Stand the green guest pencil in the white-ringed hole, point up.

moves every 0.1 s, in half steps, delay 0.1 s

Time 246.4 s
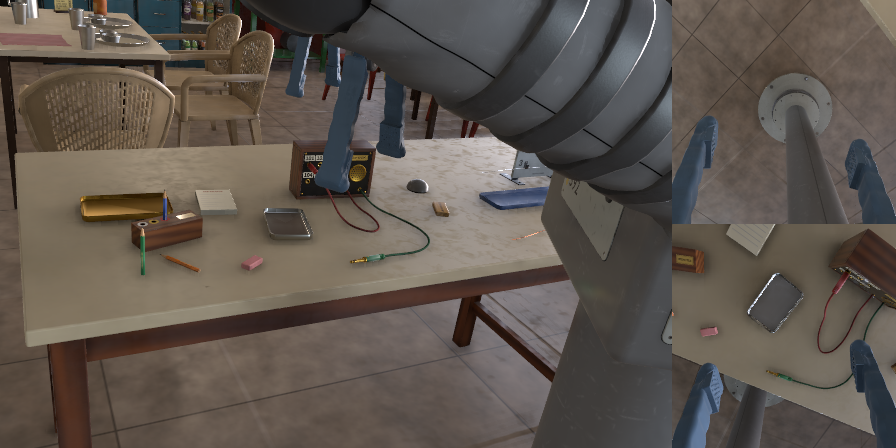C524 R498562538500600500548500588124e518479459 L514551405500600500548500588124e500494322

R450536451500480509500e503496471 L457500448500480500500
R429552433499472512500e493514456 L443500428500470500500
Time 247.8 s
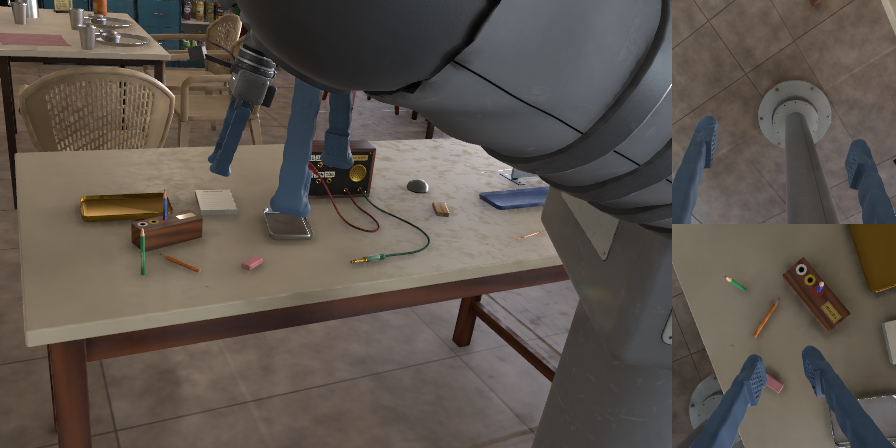C524 R458593498472595486470505595037e513490445 L502551389500600500529500596124e504496306

R419564418498456519500
R416566415498460519500
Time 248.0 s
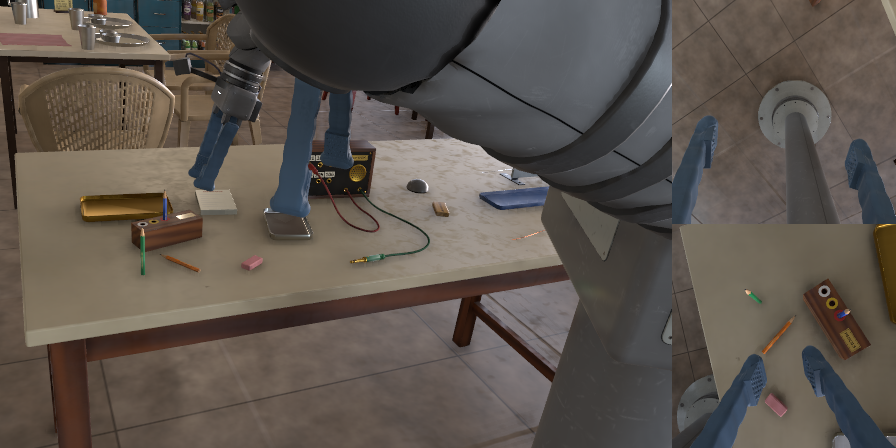C524 R453597494470594484461504592037e512492444 L502551389500600500529500596124e504496306

R425558424499468516500
R441546438499476512500
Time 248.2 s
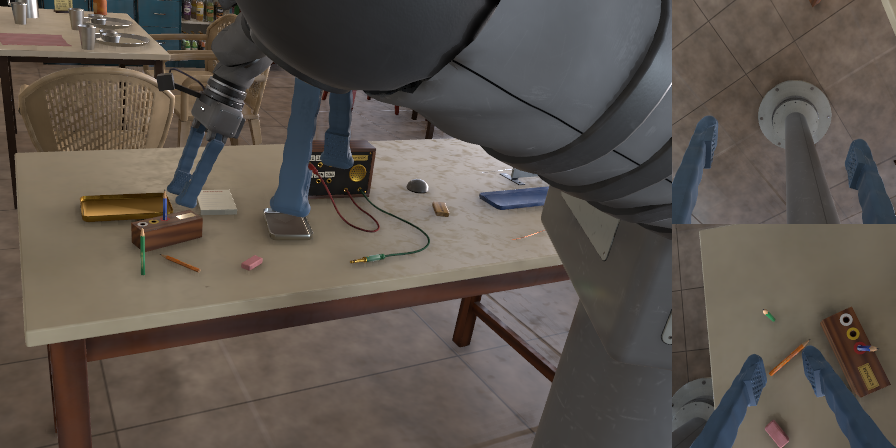C524 R447602487467592479451502587037e510497443 L502551389500600500529500596124e504496306

R462530461499486507500
hold
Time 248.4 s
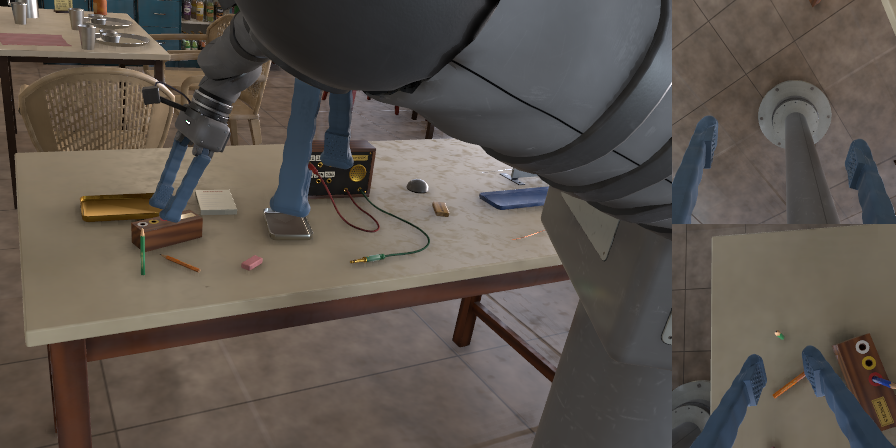C524 R442606482466591477445500583037e509501442 L502551389500600500529500596124e504496306

R492506493
hold
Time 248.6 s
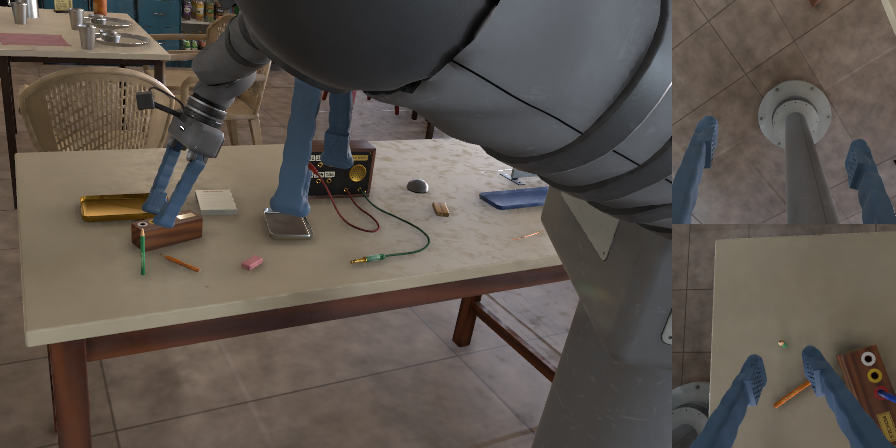C524 R441607480466591476444500583037e508503442 L502551389500600500529500596124e504496306

hold
hold
R493516495
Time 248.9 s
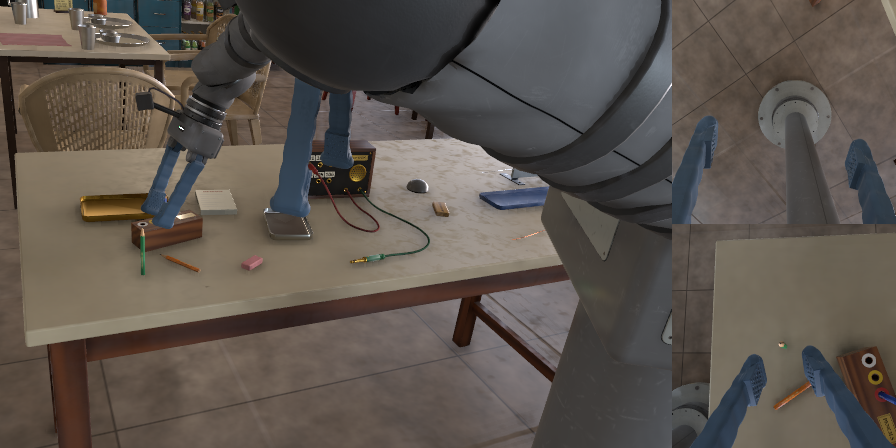C524 R440607480465591476444500583037e508503442 L502551389500600500529500596124e504496306

R486534489
R477554482
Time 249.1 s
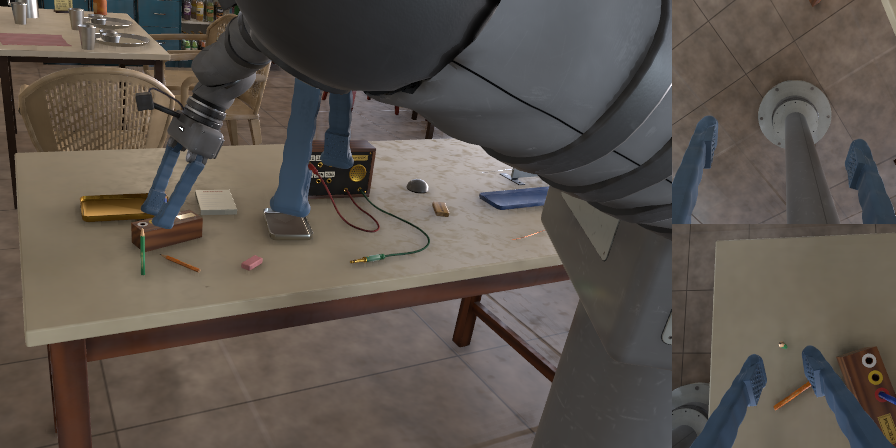C524 R440608480465591476444500583037e508503442 L502551389500600500529500596124e504496306

R475562482
R476556483
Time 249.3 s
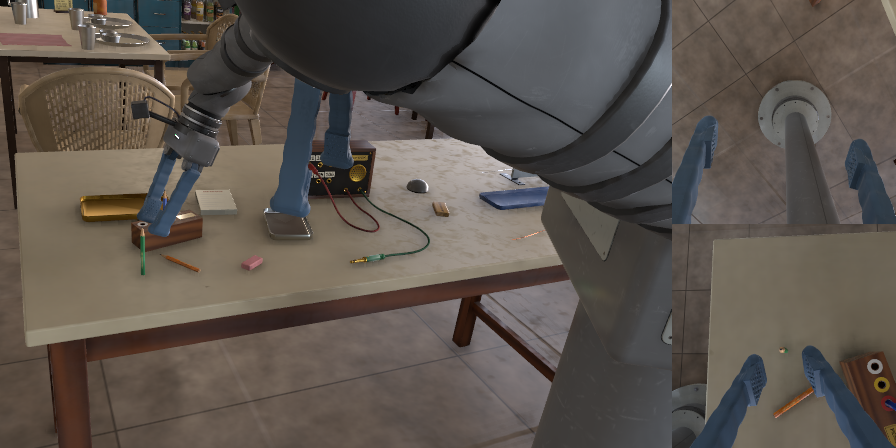C524 R438613478466591476443500582037e507509442 L502551389500600500529500596124e504496306

R482544487499500503500
R488526490e497516506
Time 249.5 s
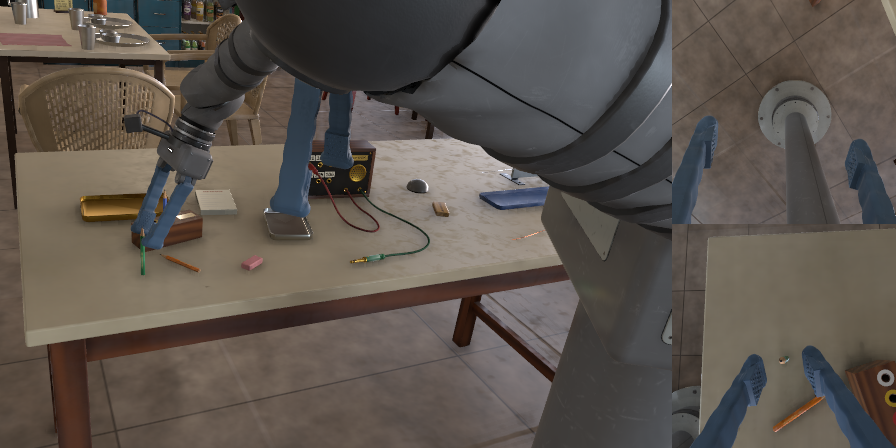C524 R436617477466591476443500582037e506511443 L502551389500600500529500596124e504496306

R495514496
hold
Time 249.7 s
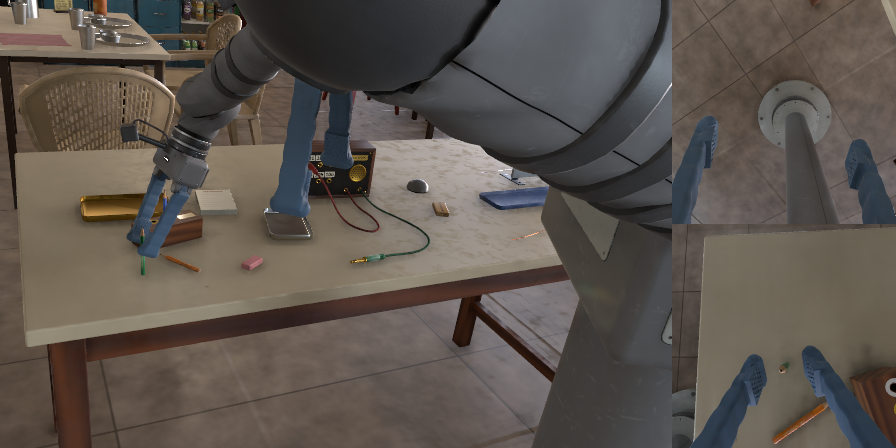C524 R435620476465590476443500582037e506513443 L502551389500600500529500596124e504496306

R500502500500500500463
R500500500
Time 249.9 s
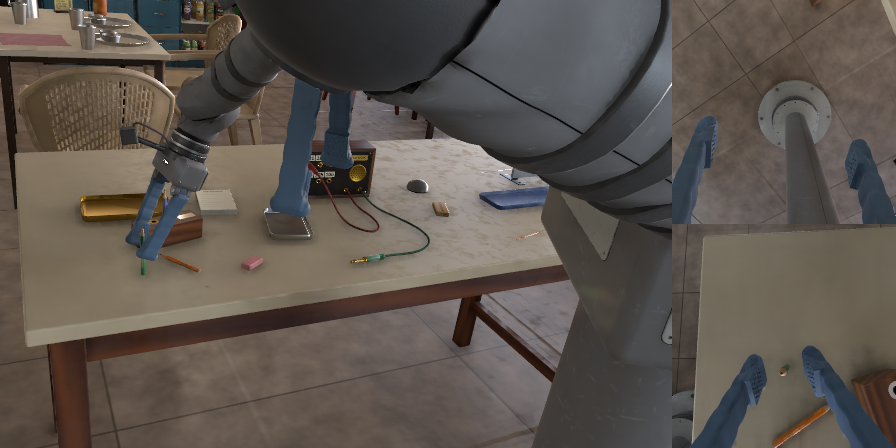C524 R435620476465590476443500582037e506513443 L502551389500600500529500596124e504496306

hold
hold
hold
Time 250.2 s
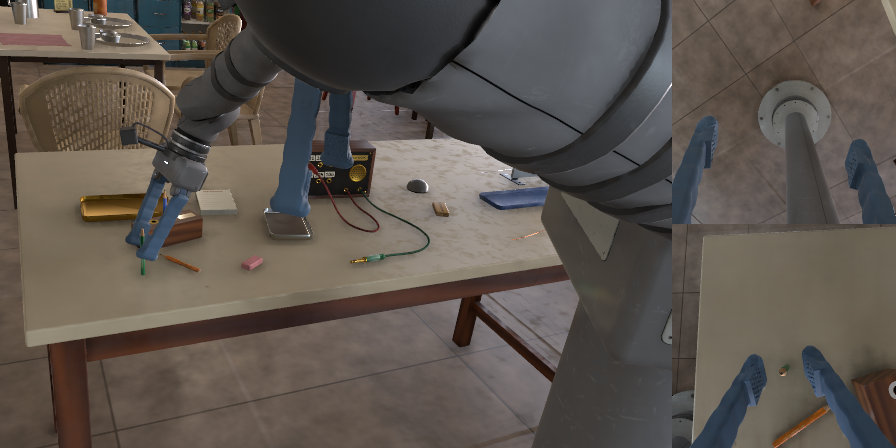C524 R435620476465590476443500582033e506513444 L502551389500600500529500596124e504496306

hold
hold
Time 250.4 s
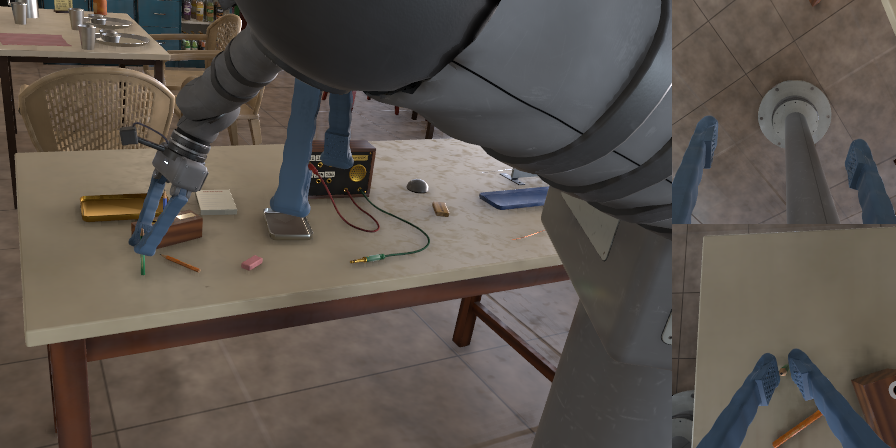C524 R435620476465590476443500582006e506513444 L502551389500600500529500596124e504496306

hold
R500498500
R500486500
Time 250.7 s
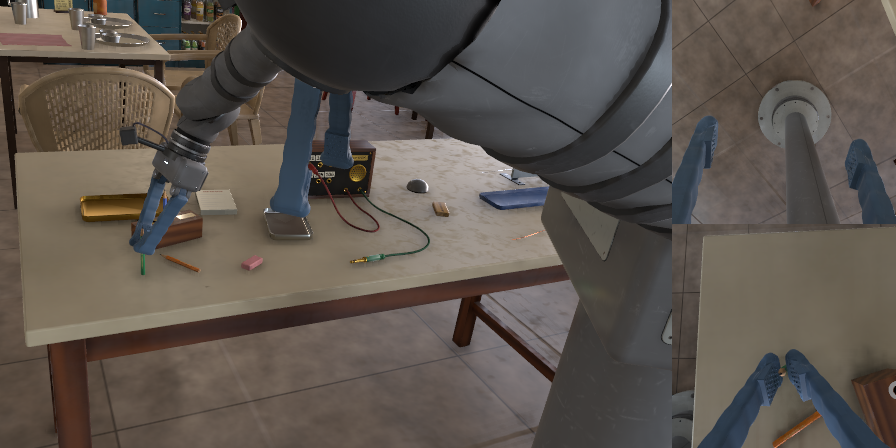C524 R435620476465590476443500582005e506513444 L502551389500600500529500596124e504496306

R500468500
R500446500
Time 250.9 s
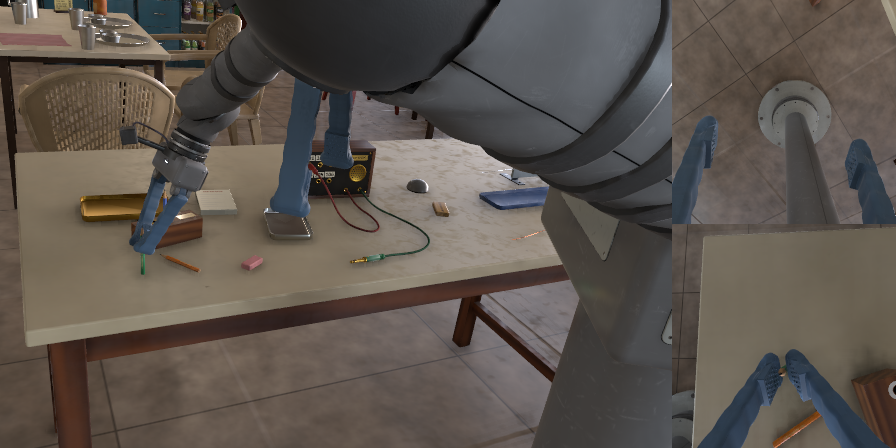C524 R435620476465590476443500582005e506512443 L502551389500600500529500596124e504496306

R500434500
R500434500
